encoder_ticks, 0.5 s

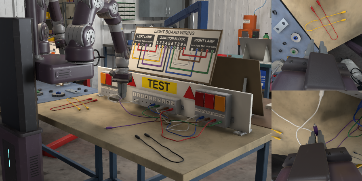R joints -21 24 63 66 1 26 -3, 412 -54 101, 0 1 -100, 39 -92 -1, 11. L joints 40 13 24 114 16 31 -99, 328 374 260, 9 -11 -99, -71 -71 1, 21. Torso joints 872. Base. Camera -802 -1442 530, 67 71 -21, 73 -69 0
1813,2324,2766,2804,2060,2346,2009,11,2504,2191,2317,3340,2229,2401,923,21,872,0,0,2048

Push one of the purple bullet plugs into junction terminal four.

1917,2489,2705,2668,2020,2328,2205,0,2505,2190,2317,3341,2230,2400,922,21,872,0,0,2048
